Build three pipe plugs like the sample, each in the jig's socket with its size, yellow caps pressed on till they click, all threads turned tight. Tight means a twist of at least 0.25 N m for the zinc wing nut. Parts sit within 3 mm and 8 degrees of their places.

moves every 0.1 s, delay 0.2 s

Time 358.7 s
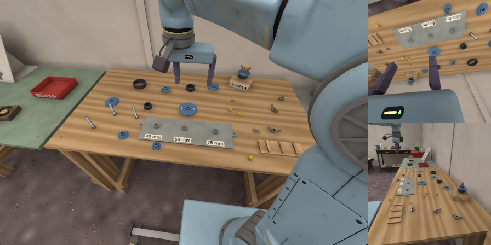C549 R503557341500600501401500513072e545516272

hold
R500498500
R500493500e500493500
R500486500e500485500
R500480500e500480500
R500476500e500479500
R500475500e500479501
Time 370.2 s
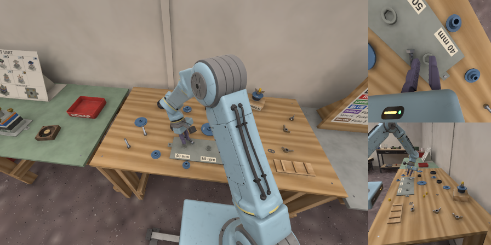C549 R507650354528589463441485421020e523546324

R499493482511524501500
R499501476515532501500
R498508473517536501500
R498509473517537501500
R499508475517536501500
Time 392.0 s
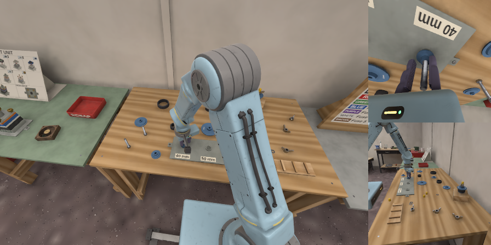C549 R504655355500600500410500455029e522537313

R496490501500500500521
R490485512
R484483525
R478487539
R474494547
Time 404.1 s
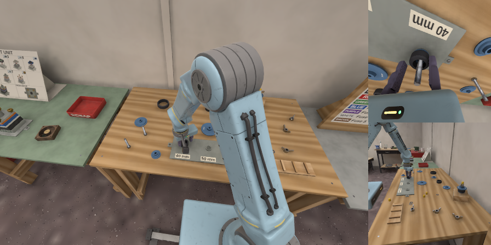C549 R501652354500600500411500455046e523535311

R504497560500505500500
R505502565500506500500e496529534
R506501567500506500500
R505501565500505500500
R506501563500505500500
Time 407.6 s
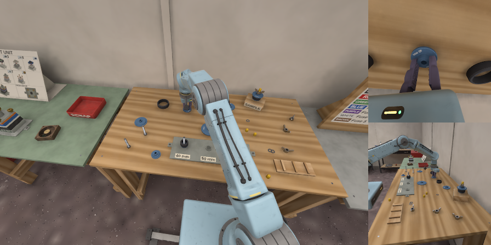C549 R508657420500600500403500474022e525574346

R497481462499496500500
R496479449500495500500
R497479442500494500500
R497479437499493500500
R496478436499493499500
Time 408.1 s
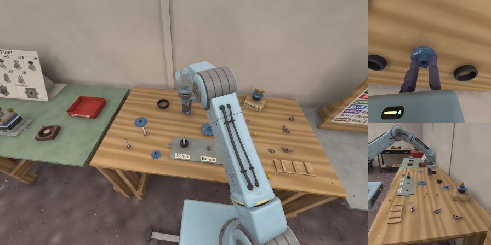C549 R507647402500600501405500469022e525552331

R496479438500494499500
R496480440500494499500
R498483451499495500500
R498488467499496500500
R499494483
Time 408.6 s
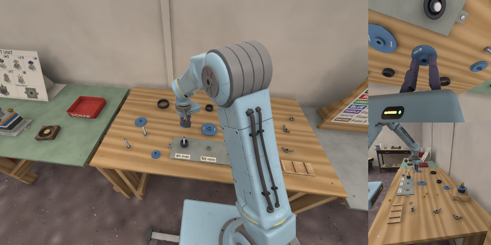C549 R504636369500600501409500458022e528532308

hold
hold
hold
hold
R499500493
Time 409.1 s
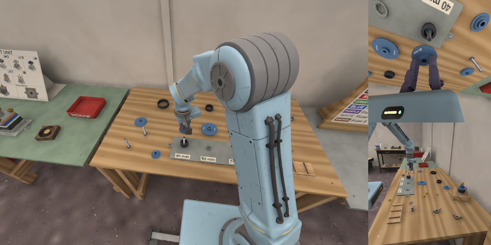C549 R504633362500600500410500456022e529529305

R499500486
R498501482
R499504484
R499507489
R500508496
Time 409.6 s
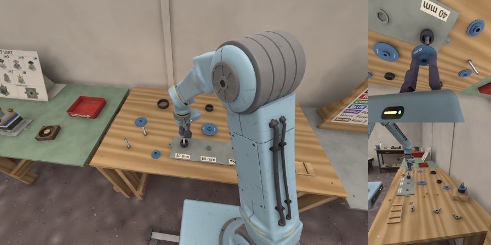C549 R503634356500600500410500456022e529528301

R500508500
R500509500
R500509500
R500510500
R500510500
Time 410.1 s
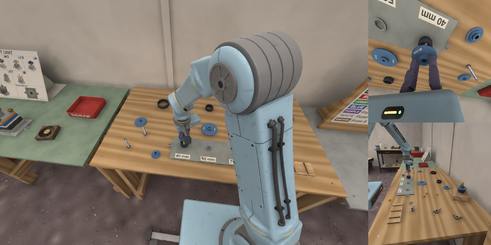C549 R503638355500600500410500456022e528529304

R500510500
R500510500
R500510500
R500510500
R500509500
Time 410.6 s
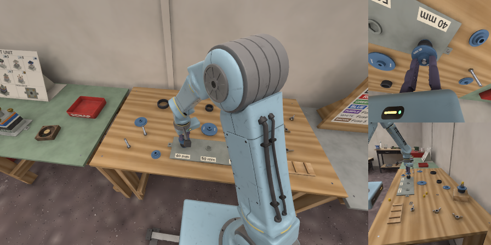C549 R503644355500600500410500456022e526531307

R500506500
R500504500
hold
hold
R500501500500500500513
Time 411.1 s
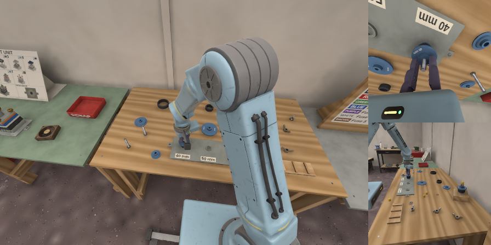C549 R503647355500600500410500456022e525533309

hold
hold
hold
R500499500
R499494500e497497494
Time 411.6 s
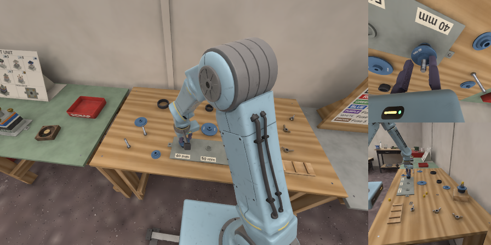C549 R503648355500600500410500456035e525533309

R499486500500500500496e500494490
R505477502500502500500
R516473508500504500500
R534485517500508500500
R548501525500512500500
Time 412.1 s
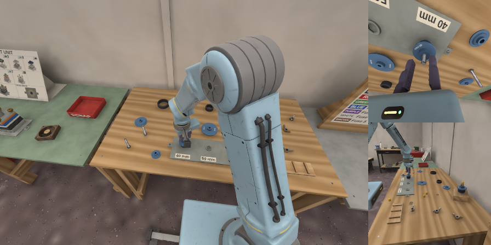C549 R504642355500600500410500457031e527530305

R556509529500513500500
R557510529500513500500
R556509528500514500500
R556510528500514500500
R555509528500513500500
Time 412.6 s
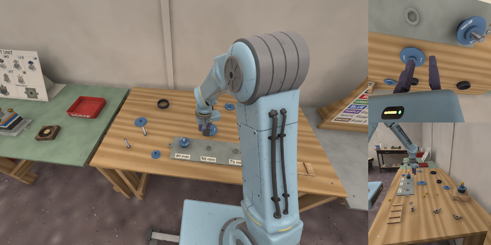C549 R529641368500600500403500476031e537531311

R556509529500513500500
R557510529500514500500
R555510528500513500500
R556510529500514500500
R557510529500514500500
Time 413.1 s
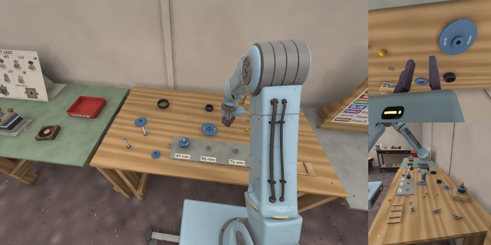C549 R563646384500600500400500504031e553541327

R555510527501513499500
R549510525501512499500
R532512516500508500500
R516514508
R505510503501501500500
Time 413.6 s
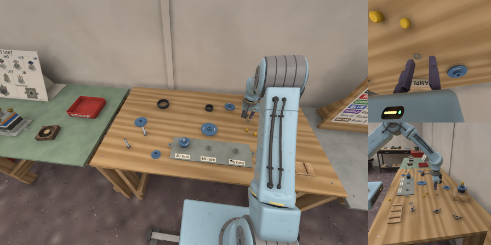C549 R591652398500600500404500528031e566554338

hold
hold
hold
R500506499
R501512498
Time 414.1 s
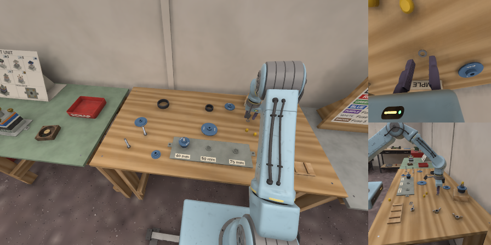C549 R594655399500600500404500529031e567556339

R501513498
R501511499
R502507499
R503503499
hold
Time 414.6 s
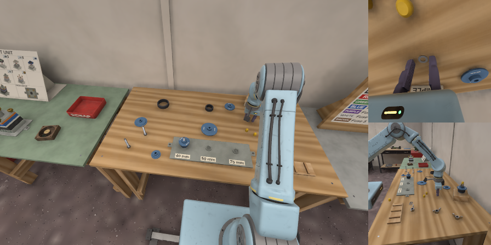C549 R594660399500600500404500529031e568558341

hold
R501501500499500500469
hold
hold
hold
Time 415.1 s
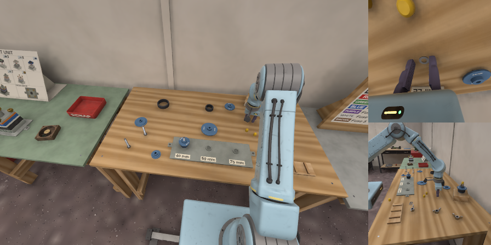C549 R595661399500600500404500529030e568559341

hold
hold
hold
hold
R499492499
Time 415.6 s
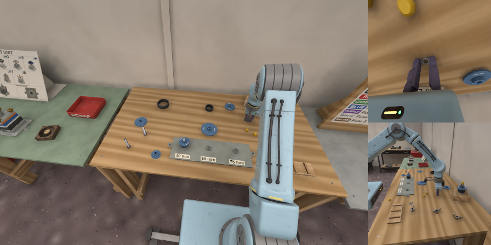C549 R595661399500600500404500529017e568559341

R494484497500499500500
R477481489500494500500
R458485480500490500500
R447486475500488500500
R443487473500486500500e468474478
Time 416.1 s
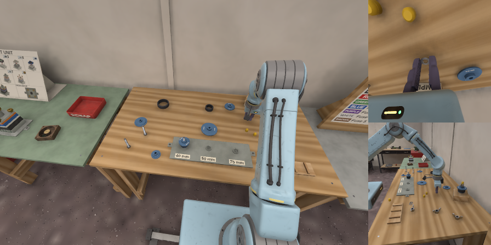C549 R590656396500600500403500525017e565554337

R444488474500486500500
R443487473500486500500
R443487473499486500500
R443488473499486500500
R443488473500486500500
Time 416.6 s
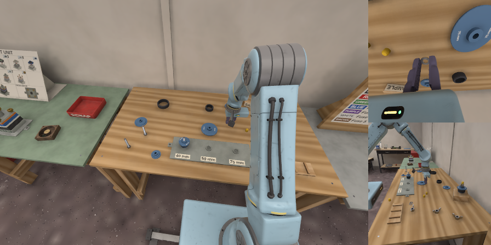C549 R557648381500600500400500498017e547538323

R443487472500486500500
R444488473499486500500
R443488473499486500500
R446488475500487500500
R450489476500488500500
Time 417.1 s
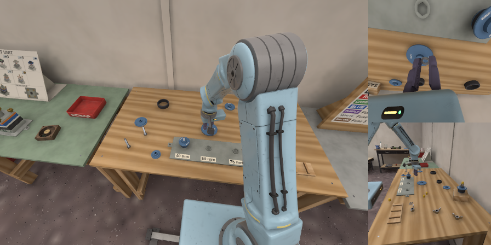C549 R526641367500600500404500472017e534531309

R463492482500491501500
R477496489500495501500
R489498495500497500500
hold
hold
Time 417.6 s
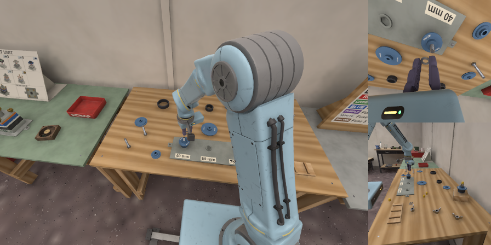C549 R505637357500600500410500456017e529529303

hold
hold
R499502499
R499504497
R498504496
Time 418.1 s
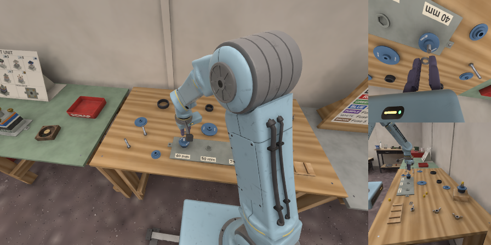C549 R505637357500600500410500456017e529529303

R498504497
R499505497
R499505498
R499505498
R499505498
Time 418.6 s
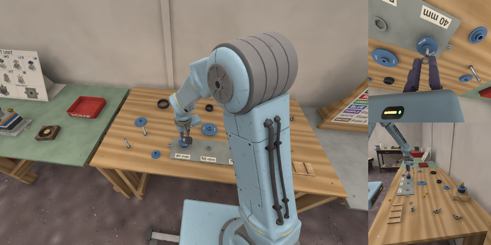C549 R504639355500600500410500456017e528529304

R500504499
R500503500
R500503500
R500503500
R500503500
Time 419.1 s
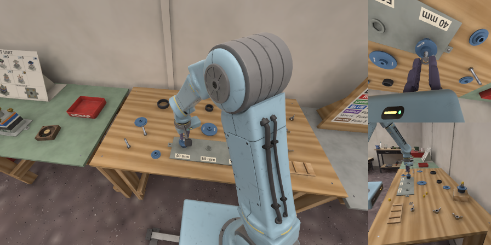C549 R504641355500600500410500456017e527530305

R500504500
R500504500
R500505500
R500505500
R500505500
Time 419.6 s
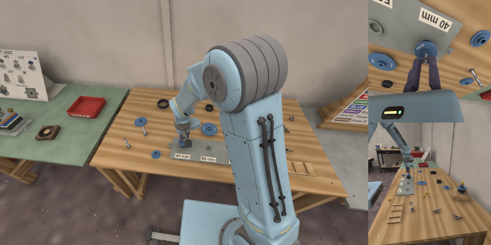C549 R504643355500600500410500456017e526531306

R500505500
R500506500
R500505500
R500504500
hold
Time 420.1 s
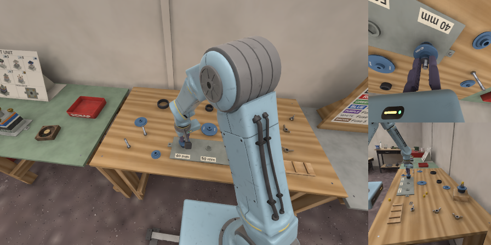C549 R504646355500600500410500456017e525532308

hold
hold
R500500500500500500513
hold
hold
hold
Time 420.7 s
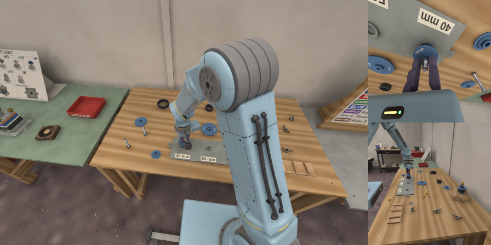C549 R504647355500600500410500456022e525532308

R500497500
R498491499
R501482499500500500503
R508473499
R524476499500498500500
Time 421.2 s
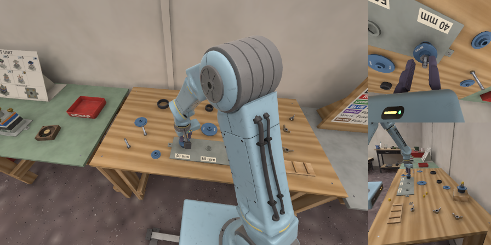C549 R503644354500600500410500456031e526532307

R543489497500496500500
R557501496499495500500
R560504496500494500500
R560505496500494500500
R560505496500495500500
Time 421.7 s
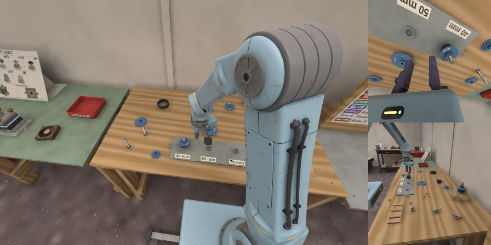C549 R527638353500600500414500449033e540525301

R562505497500495500500
R560505497500495500500
R560505497500495500500e525501503
R562505496500495500500e526502504
R560505496500495500500
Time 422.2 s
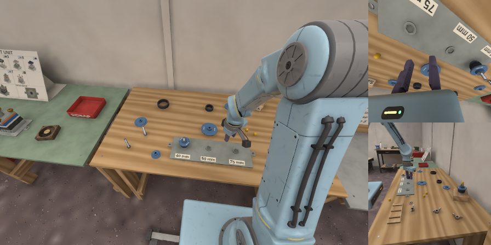C549 R561640351500600500419500441033e555524302

R560505496500495500500
R561505497501494500500
R562505497501494499500
R560505496500495499500
R561505497500495500500
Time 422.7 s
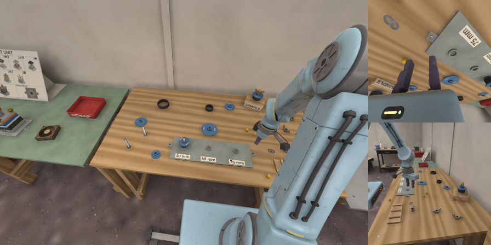C549 R591643348499600500425500434033e569526303

R559505497500495500500
R556506497500495500500
R543508497501496500500
R524512498
R509511500500499499500
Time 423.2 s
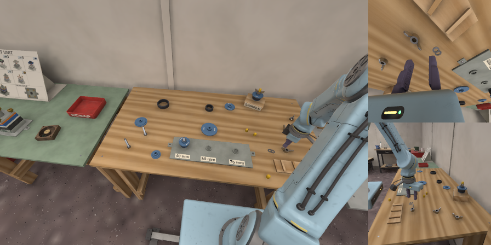C549 R624647346499600500432499426033e591534305

R502506500
hold
hold
hold
R501507500500501500500
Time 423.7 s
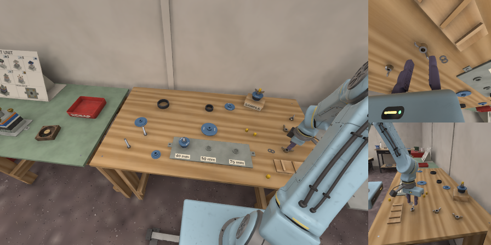C549 R627650346500600500433500426033e593535306

R502515500
R502520500
R500520500
R500516500
R500512500
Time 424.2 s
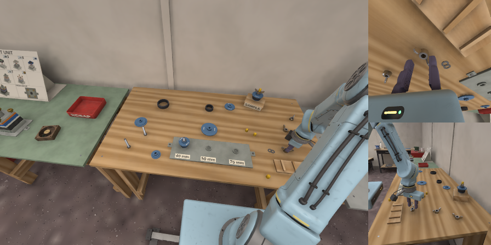C549 R627657346500600500433500426033e597540310

R501506501
R502502502
R502500502
hold
hold
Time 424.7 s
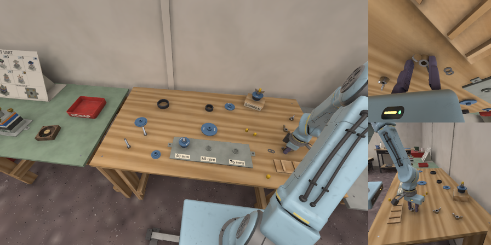C549 R628660346500600500433500426033e598542312

R500500500500500500466
hold
hold
hold
hold
hold
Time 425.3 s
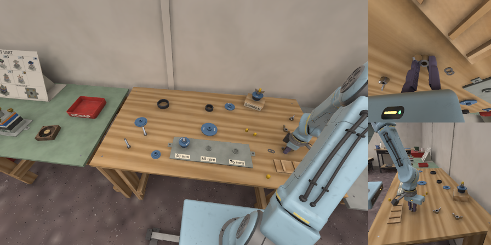C549 R628661346500600500433500426020e598542312

hold
hold
R499492500
R494484500500498500500
R477483501500490500500
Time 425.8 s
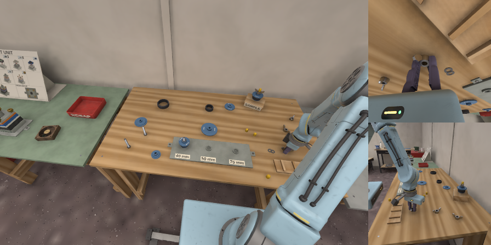C549 R628660346500600500433500426019e598541311

R458486502500481500500
R447488503500476500500e470484495
R442489502500474500500e469485496
R439491503500473501500e470486495
R440491503500473501500e472488495
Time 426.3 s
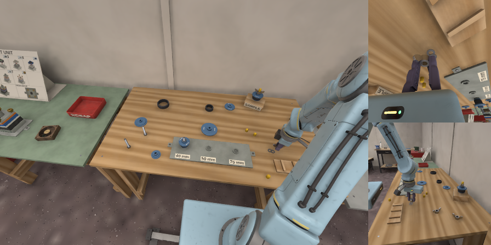C549 R609652347500600500457500410019e584533308

R441490502500473500500
R441490502500473500500
R440491502500473500500
R440491503500473500500
R440490503500473501500
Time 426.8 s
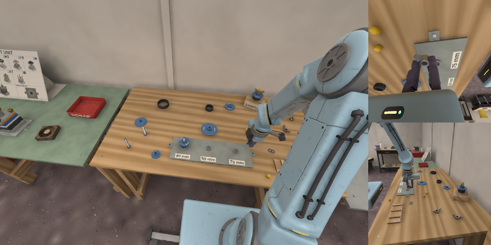C549 R576647349500600500507500400019e569527305

R442490503500474501500
R441490503500474500500
R440490503500473500500
R440490503500473501500
R442491503500474501500
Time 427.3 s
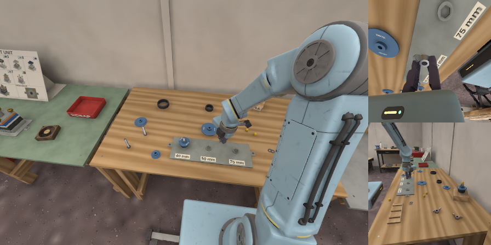C549 R547642351500600500551500414019e559526304

R444492502499475500500
R450492502500477500500
R462493502500483501500
R476496501500489501500
R489499501500495500500
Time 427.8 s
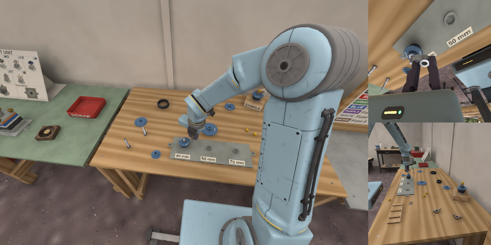C549 R513637352500600500587500451019e548528308

hold
hold
hold
hold
R498504504
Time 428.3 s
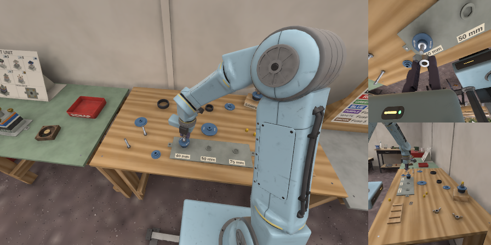C549 R509636353500600500590500457019e547528309

R496508507
R497509506
R499508502
R500508500
R500509499
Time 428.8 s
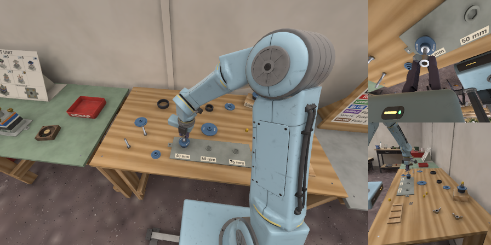C549 R508639355500600500590500456019e546531312

R500509499
R500508500
R500506500
R500504500
hold
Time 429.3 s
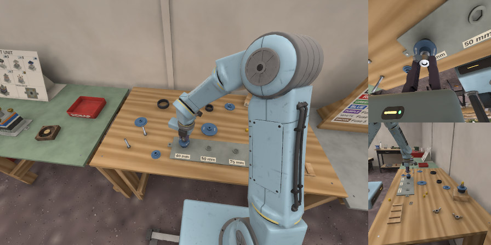C549 R508644355500600500590500456019e545532315

hold
hold
R499500500500510500500
R499500499500522500500
R498500498500535500500
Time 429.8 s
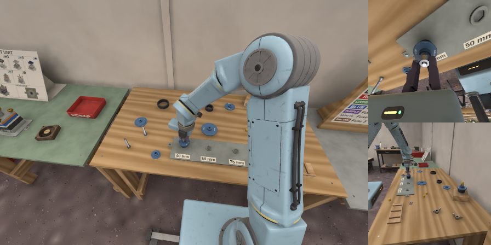C549 R508645355500600500587500451019e544533315

R497500498500544500500e483496490
R496500498500548499500
R496500499500549499500
R496500499500549500500
R496500500500550500500
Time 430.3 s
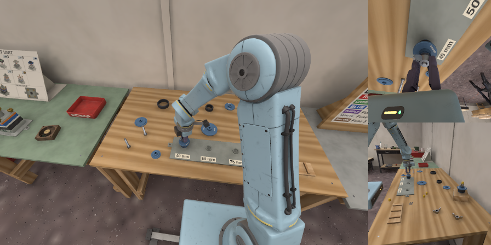C549 R506645354500600500535500406019e538531312

R496500501500549499500
R496501502500549499500
R497501502500549499500
R497501503500549499500
R498501503500550499500
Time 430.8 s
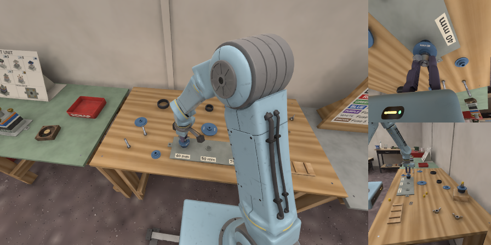C549 R504645354500600500445500416019e530531308

R498501504500549500500
R499501504499549500500
R500501504499548499500
R500501503500538499500
R500501502500528500500
